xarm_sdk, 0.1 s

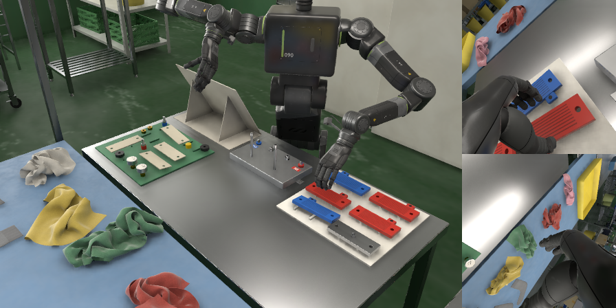R 417 -333 403, 26 -72 -64, 70 60 -39, 96, tips 15 -12 123, 21 106 124, 4 106 125, -13 107 122, -28 104 102. L 481 154 82, 0 0 -100, -81 59 0, 61, tips 15 -9 124, 21 -85 126, 4 -85 125, -12 -86 122, -27 -87 109. Base. Camera 1779 129 968, -83 -20 -52, -23 97 -2
right.set_servo_cartesian([416.8, -332.9, 403.1, -148.6, 41.3, 152.5])
right.set_gripper_position(850)
right.move_thumb(15.0, -12.1, 123.1)
right.move_index(21.1, 105.7, 124.2)
right.move_middle(4.0, 106.4, 125.3)
right.move_ring(-12.5, 106.7, 121.6)
right.move_little(-28.1, 104.4, 102.2)
left.set_servo_cartesian([481.0, 153.9, 82.2, -179.9, -0.2, -126.0])
left.set_gripper_position(540)
left.move_thumb(15.2, -8.8, 124.4)
left.move_index(21.0, -84.9, 125.6)
left.move_middle(4.1, -84.7, 125.4)
left.move_ring(-12.4, -85.6, 121.6)
left.move_little(-27.4, -87.5, 108.9)
base.move(0.0, 0.0, 0.0)

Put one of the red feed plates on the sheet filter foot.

right.set_servo_cartesian([416.7, -332.7, 403.2, -148.5, 41.3, 152.6])
right.move_thumb(14.9, -12.0, 123.1)
right.move_index(21.1, 105.6, 124.3)
right.move_ring(-12.6, 106.7, 121.6)
right.move_little(-28.2, 104.3, 102.2)
left.set_servo_cartesian([481.1, 154.2, 56.2, -179.9, -0.2, -126.0])
left.set_gripper_position(543)
left.move_thumb(14.9, -8.7, 124.4)
left.move_index(20.9, -85.4, 125.6)
left.move_middle(4.1, -84.8, 125.3)
left.move_ring(-12.4, -85.1, 121.6)
base.move(0.0, 0.1, 0.0)
